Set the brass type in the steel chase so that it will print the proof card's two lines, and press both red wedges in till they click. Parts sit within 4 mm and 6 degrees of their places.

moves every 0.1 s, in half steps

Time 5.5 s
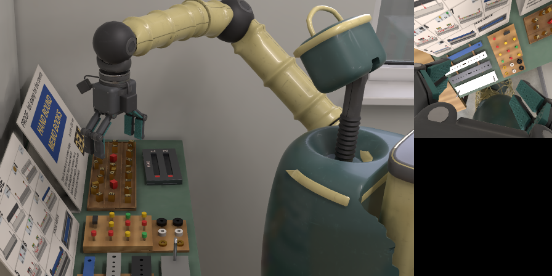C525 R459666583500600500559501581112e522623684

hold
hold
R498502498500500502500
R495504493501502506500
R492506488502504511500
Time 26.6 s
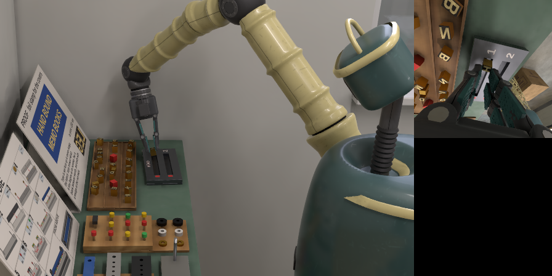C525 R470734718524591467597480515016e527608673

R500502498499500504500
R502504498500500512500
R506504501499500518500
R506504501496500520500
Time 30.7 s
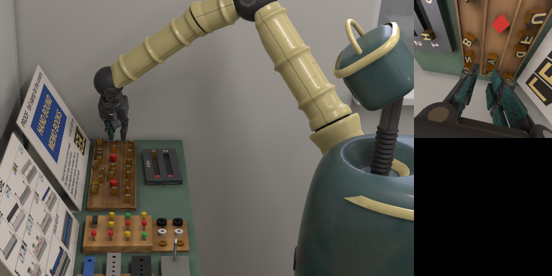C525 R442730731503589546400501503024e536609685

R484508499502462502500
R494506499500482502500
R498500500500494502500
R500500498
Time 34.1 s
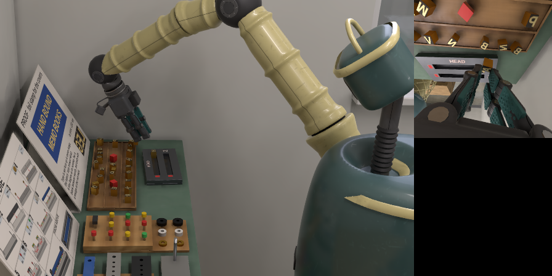C525 R462726721548588503518488598016e525610672

R526506479505598497500
R526504481505598497500
R522506482503596494500
R521506486503594494500
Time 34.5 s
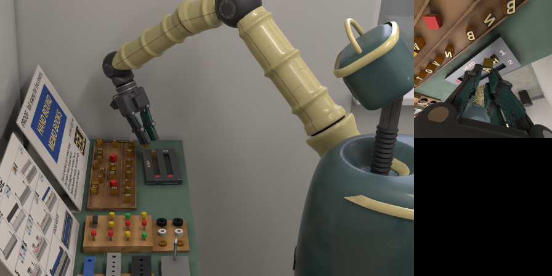C525 R468727717541587472578483560016e525610674

R518508491503584496500
R513508494500562498500
R509508496500538498500
R504506499500518498500
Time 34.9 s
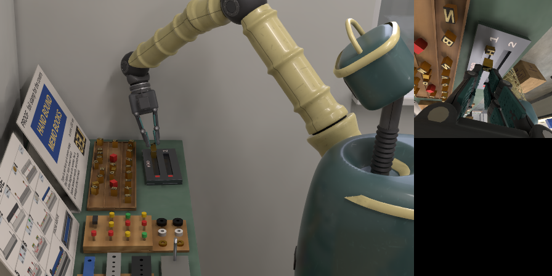C525 R471729715525586456597480516016e529608675

hold
hold
hold
R500502498
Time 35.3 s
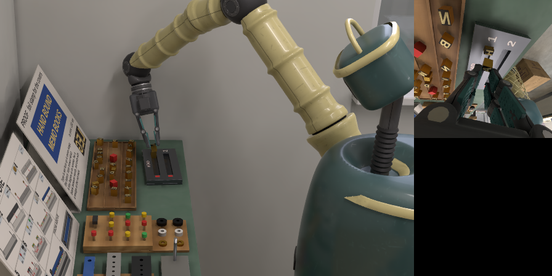C525 R471730715525586456597480515016e529608675

R500506498
R500510498500502500500
R500510498
R500510500
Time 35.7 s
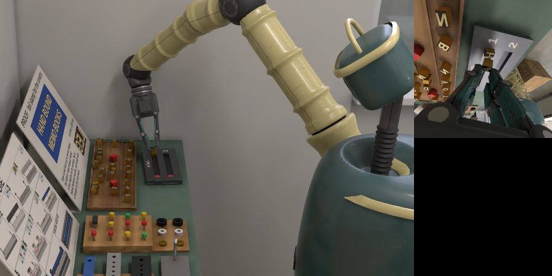C525 R471732715525586456597480515016e528609676

R500510500
R500510500
R500508498
R500506498
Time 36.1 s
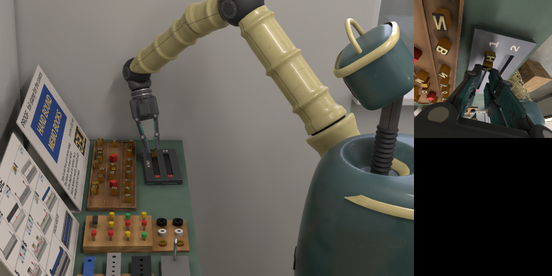C525 R471734715525586456597480515016e527610676

R498504500
R498502500
R498502498499500504500
R500502498499500508500
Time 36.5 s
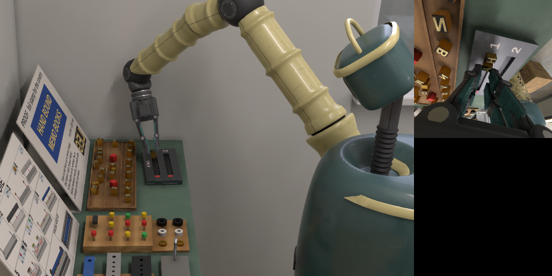C525 R471735715523586455597481515016e527611677

R504504501499500516500
R506506501498500522500
R507504503496500522500
R507504503497498518500
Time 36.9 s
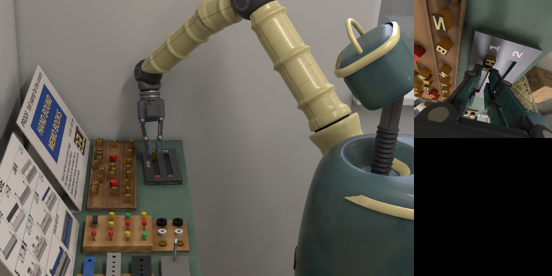C525 R472736716511588453599496515016e535608682

R504504503500500512500
R502504502501500506500
hold
hold
R500500502
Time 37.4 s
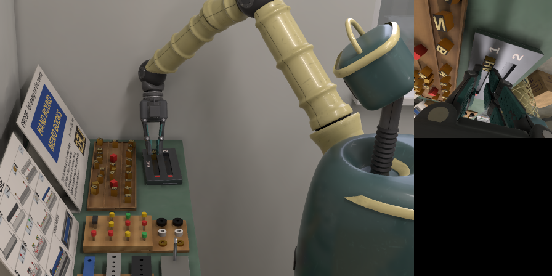C525 R472737716507588453599500515016e538607685

R502500502500500502510
R502500502500500500508
hold
hold
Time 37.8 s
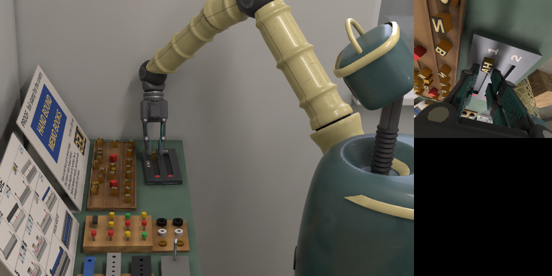C525 R472737717507588453599500515024e539607685

R500496498
R500492498
R500488498
R500482498
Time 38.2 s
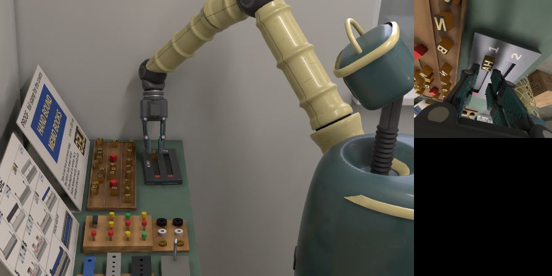C525 R472735716507588453599500515024e539606684

R493476495500508500500
R460472472500546502500
R425474447500586502500
R408488436500604500500
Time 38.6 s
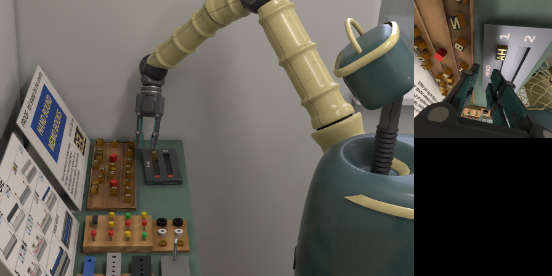C525 R464730711491588453598500482024e540602678

R413506441500600500500
R447510466500564500500
R483504491500524502500
R498500500
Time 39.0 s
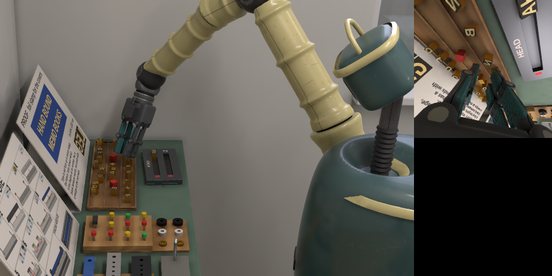C525 R452731703471588463579499438024e536599667

hold
hold
hold
R500508500
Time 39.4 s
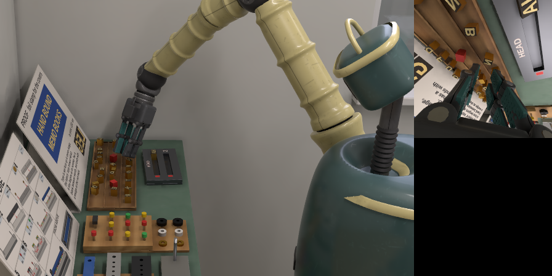C525 R452731703471588462579500438024e536599668

R500516498
R500520498
R500518498
R500512500
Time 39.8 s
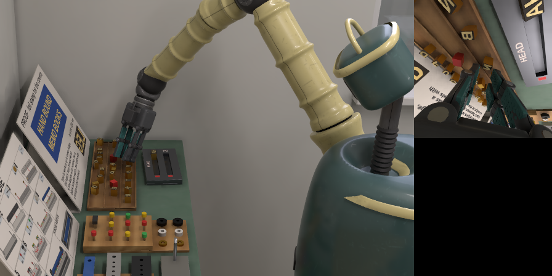C525 R452735703471588462579500438024e535600669

R500506500500500500476
hold
hold
hold
hold
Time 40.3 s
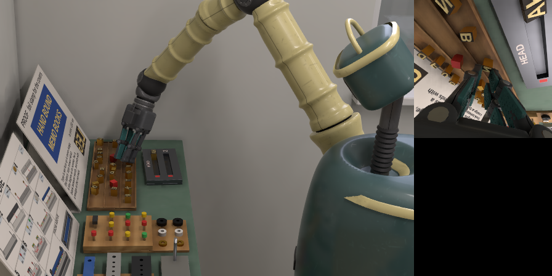C525 R452736703471588462579500438016e535601670

R500492500
R500482498
R500470498
R502462498500498498500
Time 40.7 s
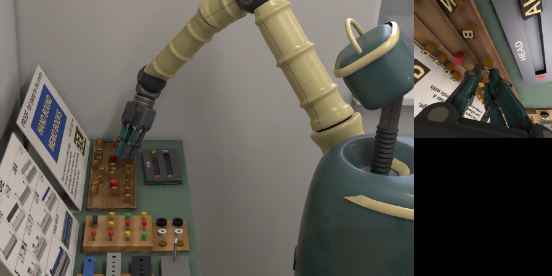C525 R452733703471588462579500438016e536599668

R509462504499488496500
R520468510497474495500
R539482520494452489500
R556494527493430482500
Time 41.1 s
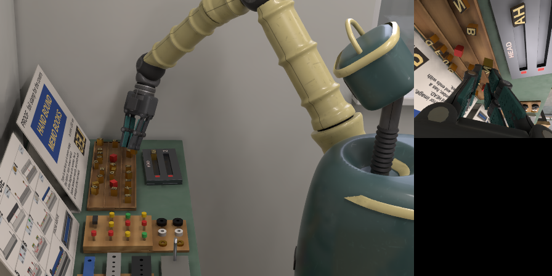C525 R457726705483588456589495456016e538599670

R563504530494420478500
R561510530496422479500
R547516521497440483500
R530518512500464488500
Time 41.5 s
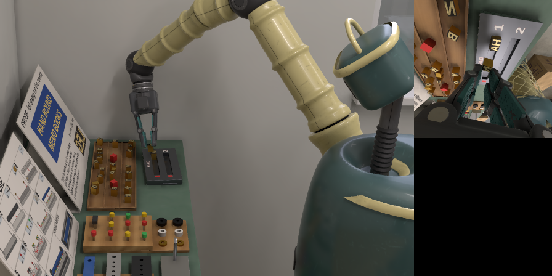C525 R469728711519586454598482507016e533606676

R515514505501482494500
hold
hold
hold
